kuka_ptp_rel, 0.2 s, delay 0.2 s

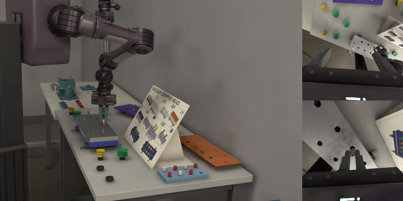R joints 78 19 -113 104 -66 -18 134, 344 -41 109, 0 0 -100, 65 -76 0, 13. L joints 146 28 -132 98 -75 45 148, 487 183 494, 0 0 -100, 0 -100 0, 110. Torso joints 927. Base. Camera -649 -1555 640, 63 74 -23, 77 -64 4

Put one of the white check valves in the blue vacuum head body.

R: PTP_REL {A1 -0.56, A2 -0.44, A3 -0.28, A4 -0.94, A5 0.27, A6 -0.15, A7 -0.29}
R: GRIP(2.9)
